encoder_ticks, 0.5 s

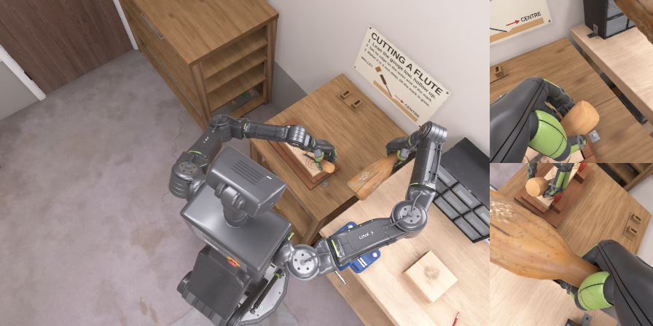R joints 104 37 -104 54 116 -88 -56, 567 -312 1087, -19 -36 -91, 26 88 -40, 0, tips 13 49 120, 21 47 124, 3 46 122, -13 47 122, -27 48 108. L joints 61 18 -69 99 51 -64 58, 471 -99 985, -20 -37 -91, -91 41 3, 32, tips 15 -22 124, 21 -69 125, 4 -68 125, -13 -63 121, -27 -65 109. Torso joints 479. Base. Camera -173 -203 2278, 33 26 -91, 59 -81 -2
3229,2470,862,2658,3363,1051,1410,0,13,49,120,21,47,124,3,46,122,-13,47,122,-27,48,108,2746,2251,1266,3174,2627,1317,2711,32,15,-22,124,21,-69,125,4,-68,125,-13,-63,121,-27,-65,109,479,0,0,2048

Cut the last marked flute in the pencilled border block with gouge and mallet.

3205,2411,871,2626,3356,1101,1470,0,28,85,95,18,17,102,6,38,117,-13,47,122,-26,47,108,2746,2246,1264,3173,2622,1315,2715,17,17,-60,110,20,-48,118,5,-57,122,-12,-59,120,-27,-65,109,479,0,0,2048
